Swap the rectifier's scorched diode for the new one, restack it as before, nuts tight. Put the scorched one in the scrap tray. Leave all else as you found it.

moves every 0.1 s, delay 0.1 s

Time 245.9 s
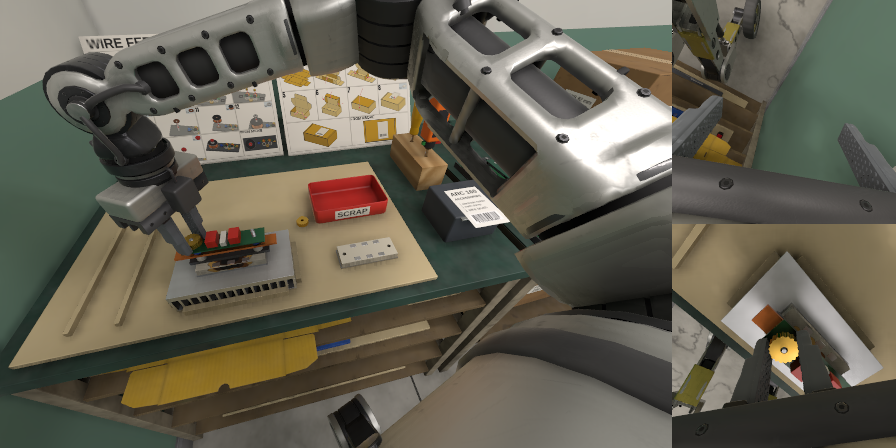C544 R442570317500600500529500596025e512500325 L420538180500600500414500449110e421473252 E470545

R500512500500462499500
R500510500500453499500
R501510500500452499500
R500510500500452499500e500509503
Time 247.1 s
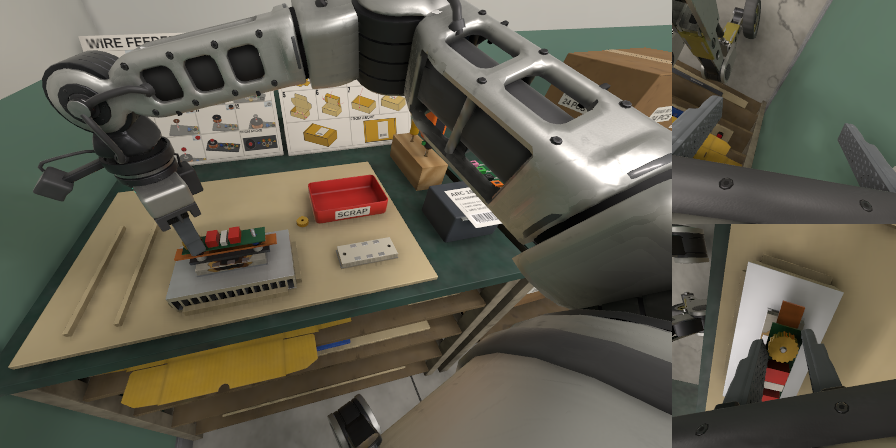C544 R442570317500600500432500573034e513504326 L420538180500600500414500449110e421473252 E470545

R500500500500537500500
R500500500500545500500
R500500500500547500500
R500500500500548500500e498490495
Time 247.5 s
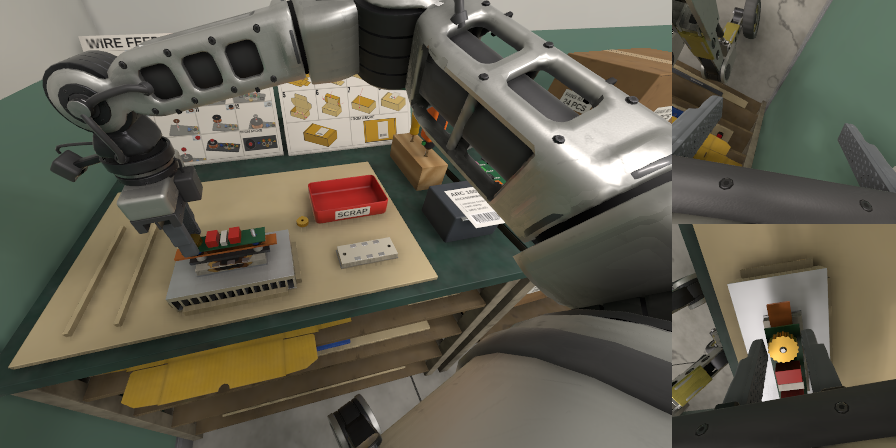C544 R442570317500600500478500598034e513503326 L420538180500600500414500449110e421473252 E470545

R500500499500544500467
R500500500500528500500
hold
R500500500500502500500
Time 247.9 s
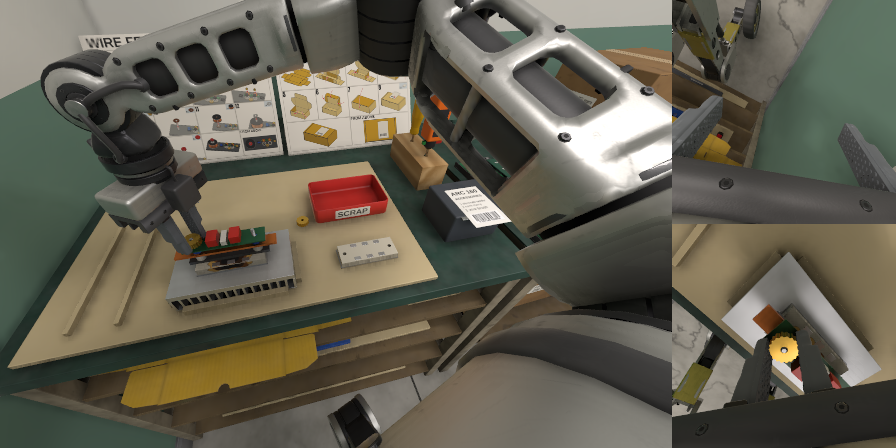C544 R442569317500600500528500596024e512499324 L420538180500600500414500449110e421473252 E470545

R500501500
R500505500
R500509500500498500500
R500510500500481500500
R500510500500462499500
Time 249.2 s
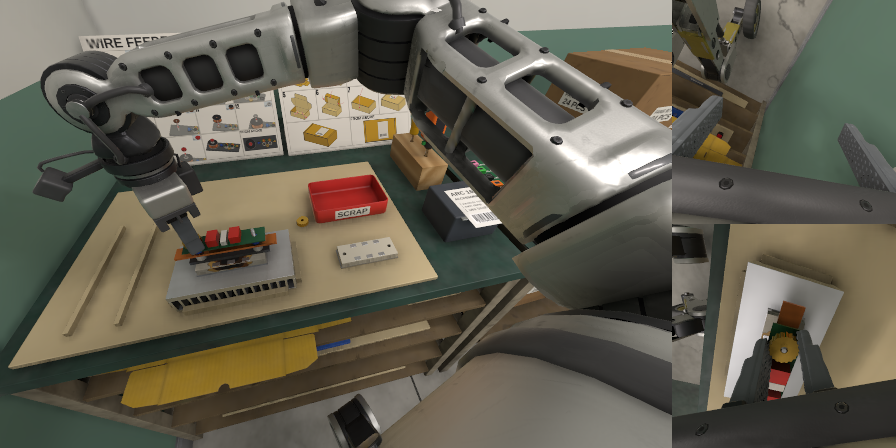C544 R442570317500600500432500573035e513504326 L420538180500600500414500449110e421473252 E470545

hold
hold
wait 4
R500493500
R500488500500504500500
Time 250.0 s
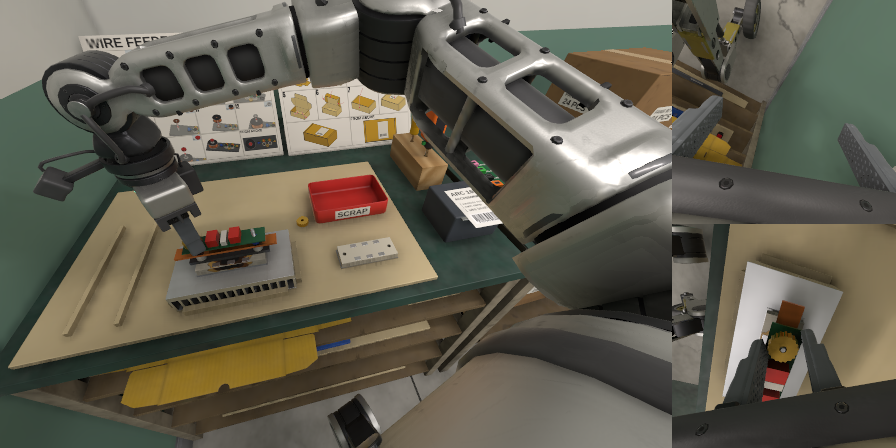C544 R442570317500600500432500573033e513504326 L420538180500600500414500449110e421473251 E470545

R500490500500525500500
R500497500500547499500
R500500500500558500500
R500500499500561500476e499489495
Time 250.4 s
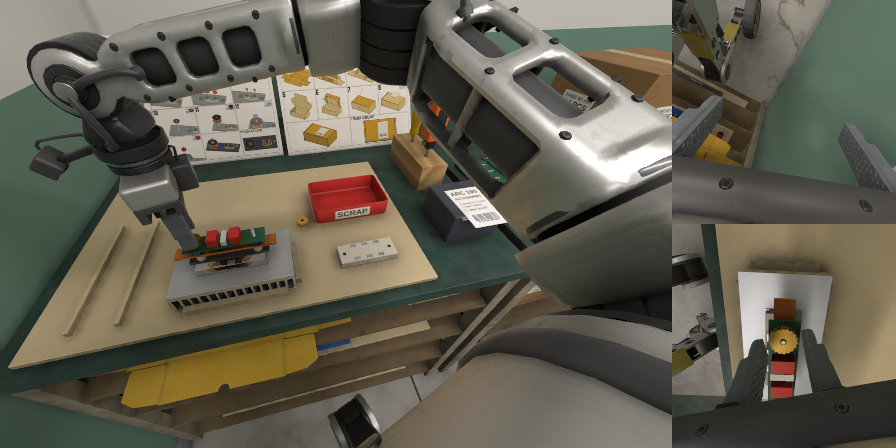C544 R442566317500600500471500596033e513500325 L420538180500600500414500449110e421473251 E470545

R501500500500560500500
R500500500500558500500
R500500500500558500500e499488493
R500500500500558500500
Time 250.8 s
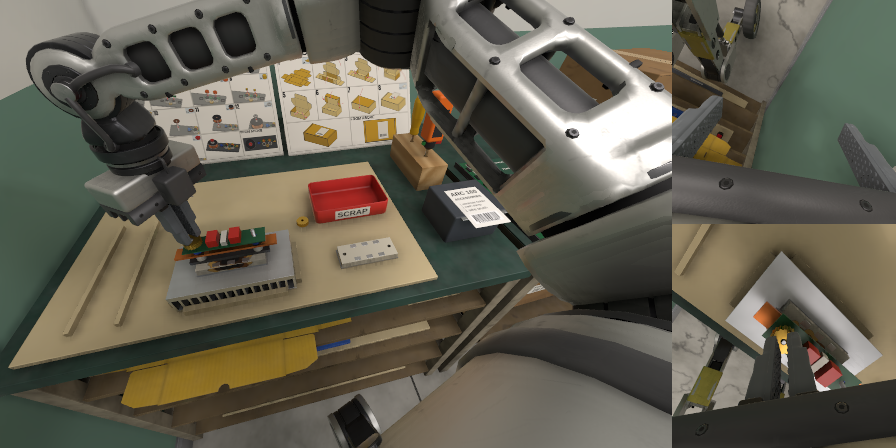C544 R442566317500600500555500584008e512496322 L420538180500600500414500449110e421473251 E470545

R500500500500558500500
R500500500500558500500
R500500500500558500500
R500500500500557500500e496486490
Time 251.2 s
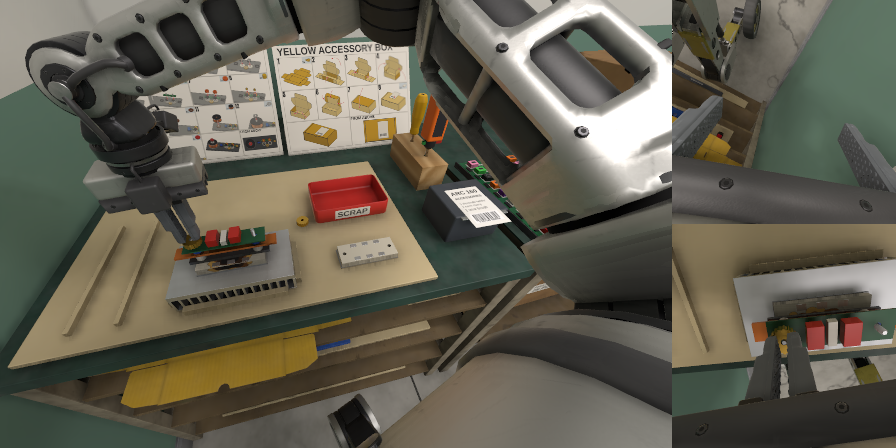C544 R442566317500600500599500513008e511491319 L420538180500600500414500449110e421473252 E470545

R500500500500557500500
R500500500500554500500
R500504500500534500500
R500507500500509500500
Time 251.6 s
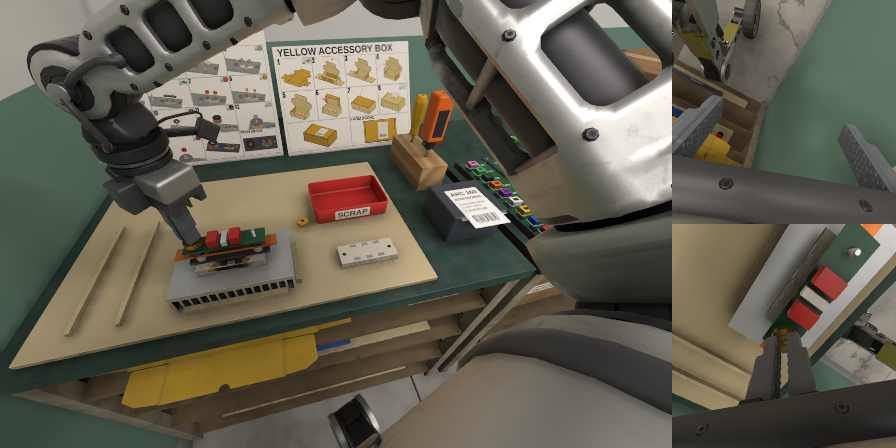C544 R442566317500600500583500445008e510487316 L420538180500600500414500449110e421473252 E470545

R500506500500477500500
R500505500500452500500
R500505500500440500500
R500505500500438500500
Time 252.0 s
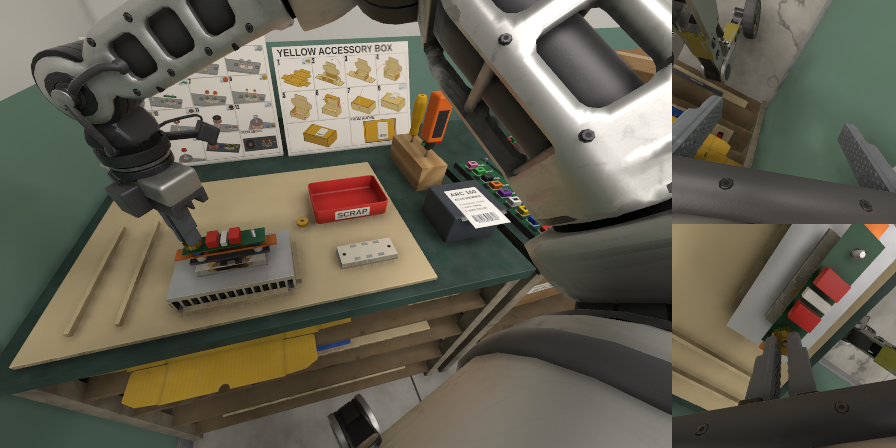C544 R442567317500600500594500465009e510489318 L420538180500600500414500449110e421473252 E470545

R500505500500438500500
R500505500500438500500
R500505500500437500500e502512507
R500505501500437500500
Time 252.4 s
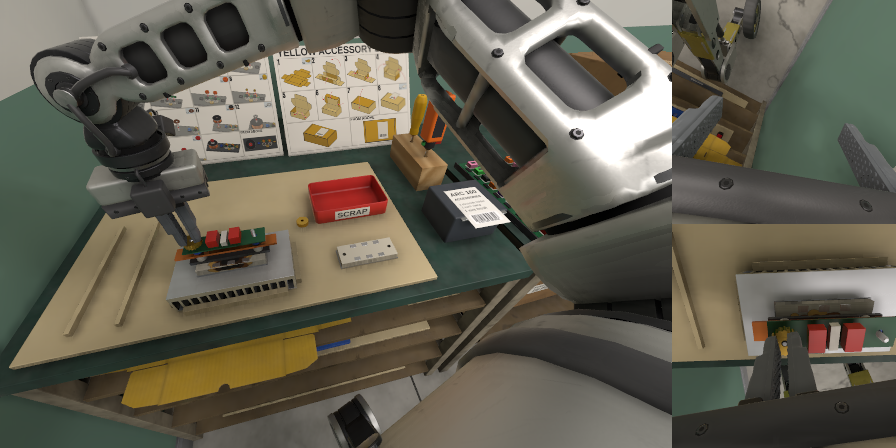C544 R442567317500600500586500551009e512495322 L420538180500600500414500449110e421473252 E470545

R500505501500437500500
R500505501500438500500
R500505501500438500500
R500505501500438500500
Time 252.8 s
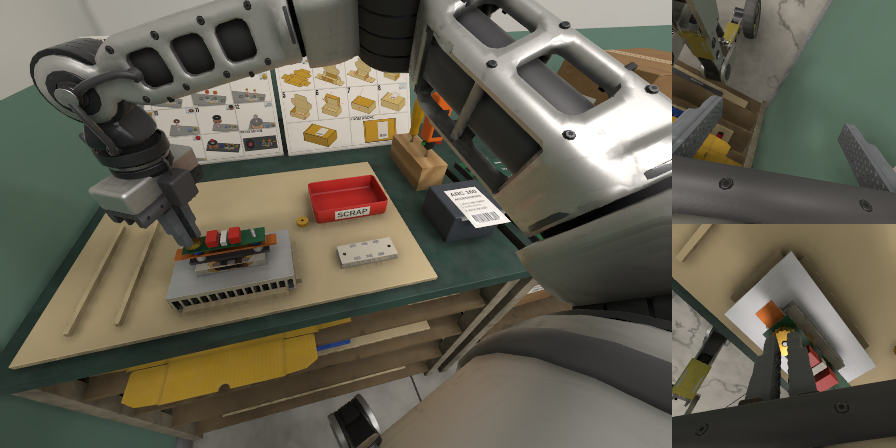C544 R442567317500600500514500599009e512499324 L420538180500600500414500449110e421473252 E470545

R500505501500438500500e501510504
R500505501500438500500e500508503
R499505501500437500500
R499505501500437500500
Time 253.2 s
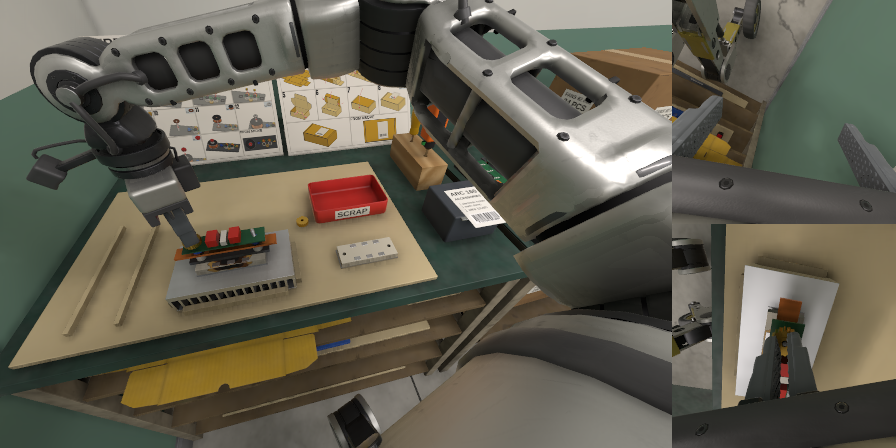C544 R442567317500600500432500573009e513502326 L420538180500600500414500449110e421473252 E470545

R499505501500438500500
R500505501500438500500
R500505501500437500500
R500505501500437500500
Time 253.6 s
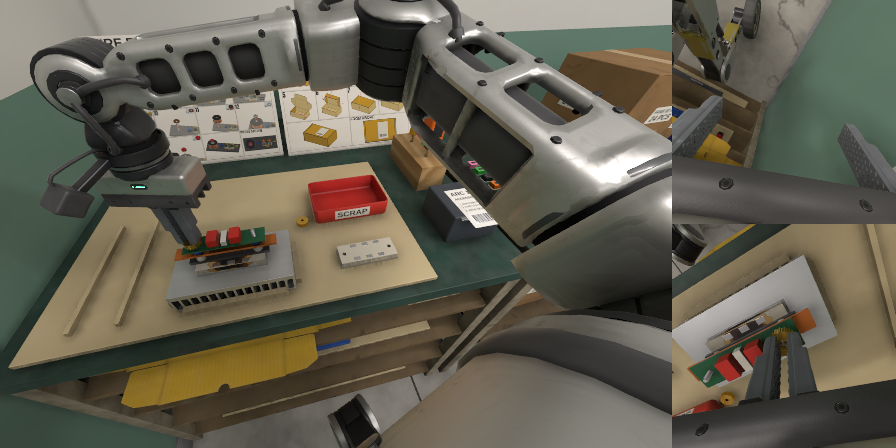C544 R442567317500600500400500492009e513507327 L420538180500600500414500449110e421473252 E470545

R500505501500438500500e500507502
R500504501500442500500
R499501501500463500500
R499498501500489500500
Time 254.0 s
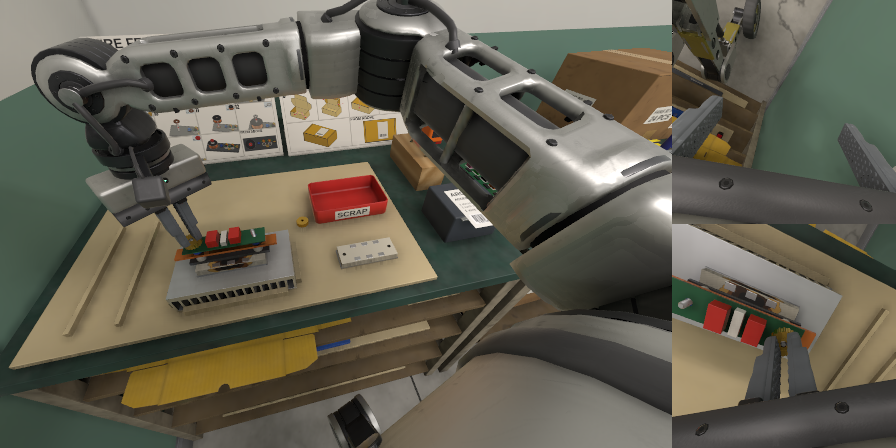C544 R442567317500600500449500414009e513510328 L420538180500600500414500449110e421473252 E470545

R499497501500521500500
R500497500500547500500
R500499500500559500500
R500500500500561500500e501491498
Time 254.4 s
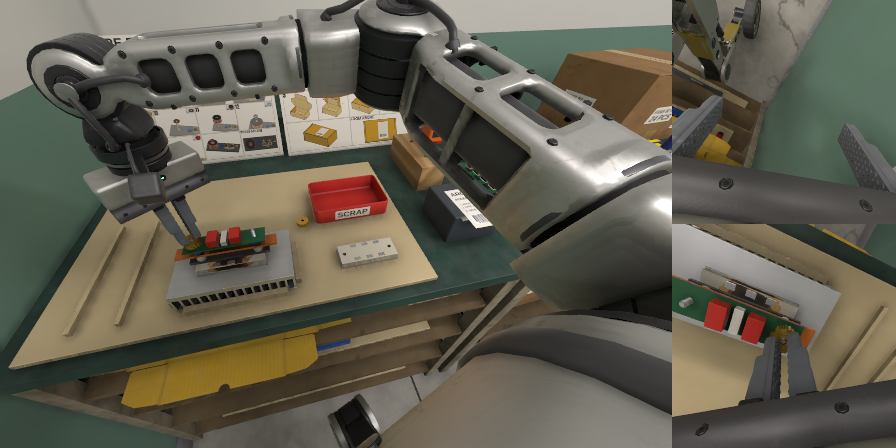C544 R442566317500600500419500441008e513508328 L420538180500600500414500449110e421473251 E470545

R500500500500561500500
R500500500500561500500
R500500500500561500500
R501500501500561500500e499489496
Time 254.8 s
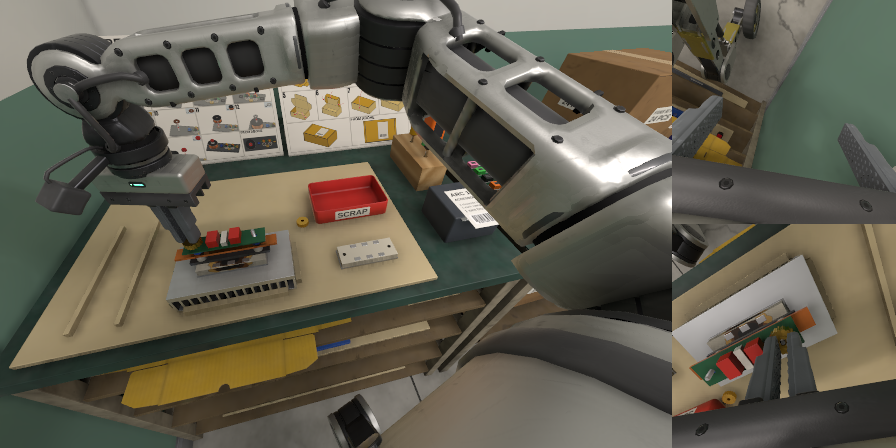C544 R442566317500600500401500516008e513505327 L420538180500600500414500449110e421473251 E470545

R500500500500561500500
R500500500500561500500
R500500500500561500500
R500500500500561500500
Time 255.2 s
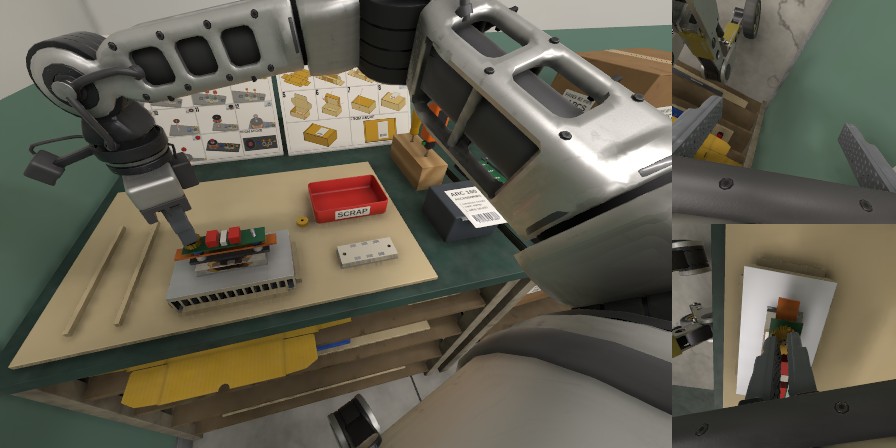C544 R442566317500600500461500592008e513500325 L420538180500600500414500449110e421473252 E470545

R500500500500561500500
R500500500500561500500
R500501500500561500500e497486492
R500500500500561500500
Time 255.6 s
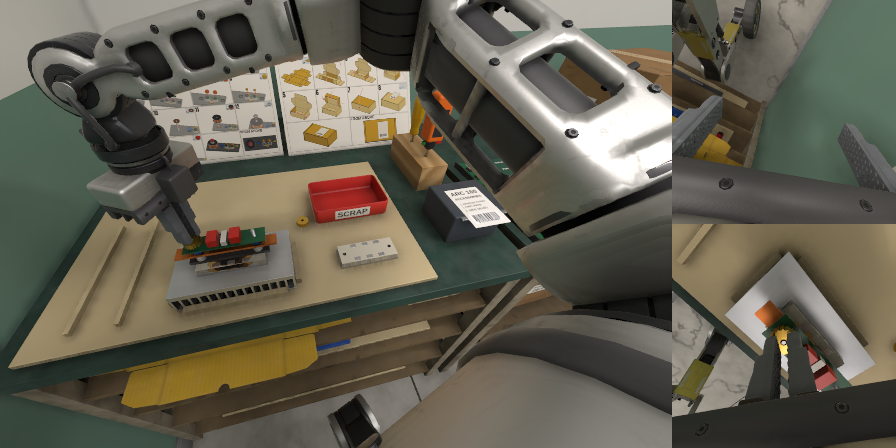C544 R442566317500600500537500593008e513497324 L420538180500600500414500449110e421473251 E470545

R500500500500561500500
R500500500500561500500
R500500500500561500500
R500500500500561500500
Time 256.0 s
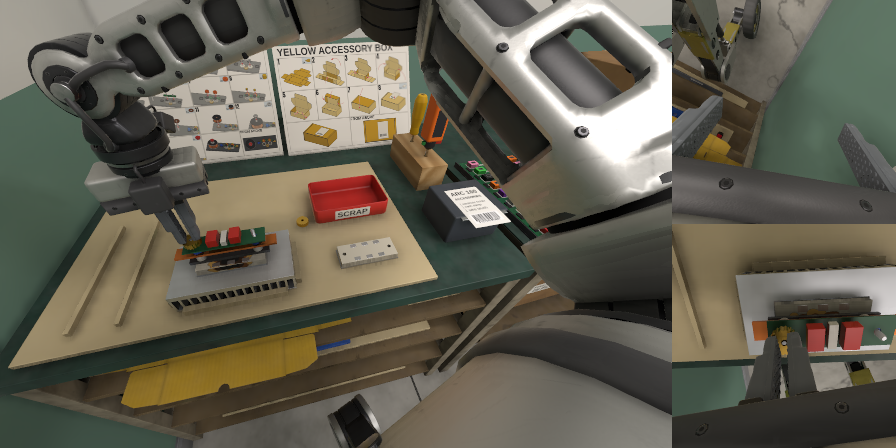C544 R442566317500600500596500529008e512492320 L420538180500600500414500449110e421473251 E470545

R500500500500561500500
R500500500500557500500
R500503500500536500500
R500507500
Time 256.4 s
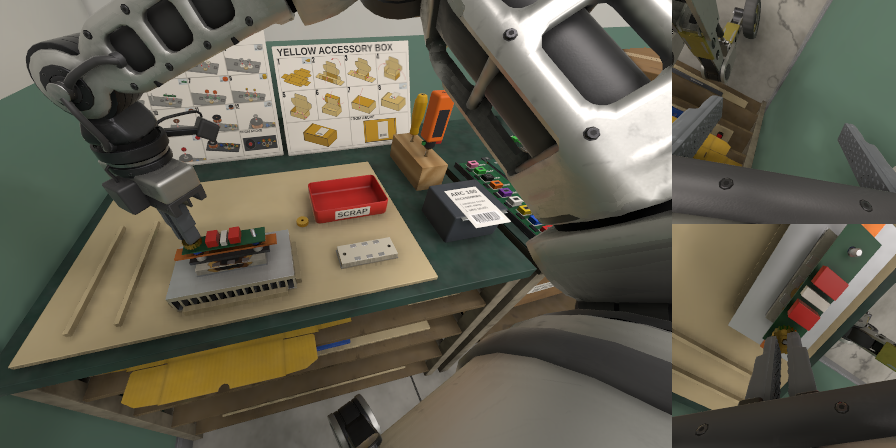C544 R442566317500600500583501445008e510487316 L420538180500600500414500449110e421473251 E470545

hold
R500505500
hold
hold
R500505500500475500500e500505504
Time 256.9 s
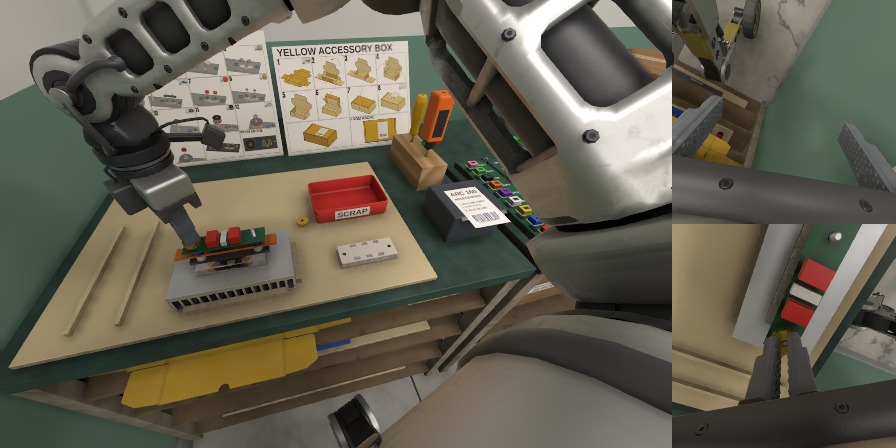C544 R442567317500600500576501435009e510487316 L420538180500600500414500449110e421473252 E470545

R500505500500450500500e502510508
R500505500500439500500
R500505500500438500500
R500505500500437500500
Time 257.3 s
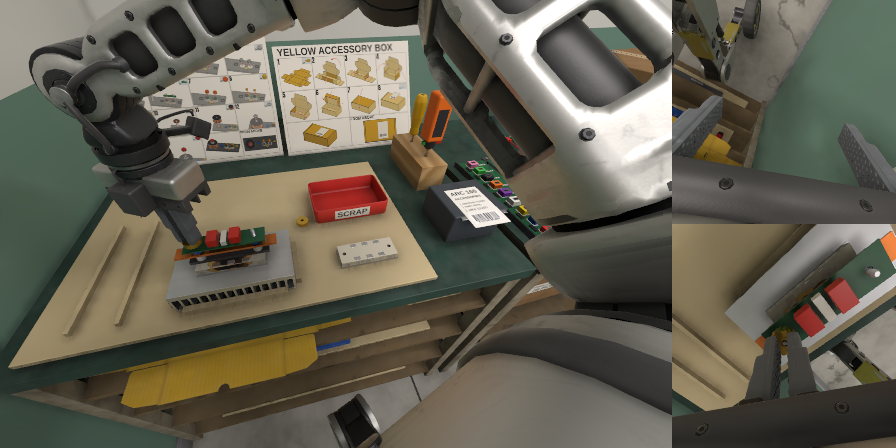C544 R442567317500600500600500497009e511491319 L420538180500600500414500449110e421473252 E470545

R500505501500437500500
R500505501500437500500
R500505501500438500500
R500505501500438500500e502512507
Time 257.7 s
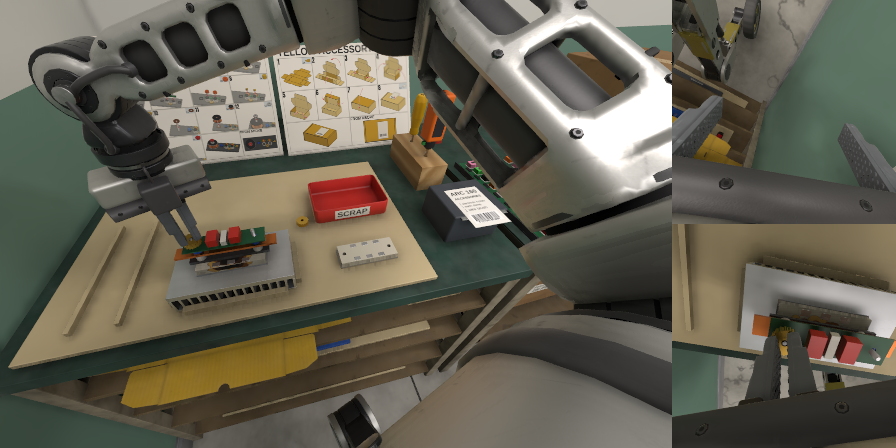C544 R442567317500600500572500569009e512495322 L420538180500600500414500449110e421473252 E470545

R500505501500437500500e501511506
R500505501500437500500e501512506
R500505501500438500500e500512505
R500505501500438500500
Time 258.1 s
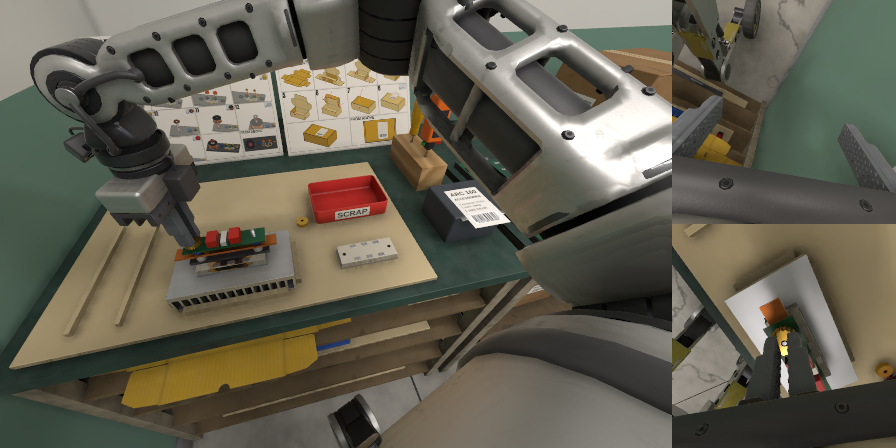C544 R442567317500600500491500600009e513500325 L420538180500600500414500449110e421473252 E470545

R499505501500437500500
R499505501500437500500
R499505501500438500500
R500505501500438500500
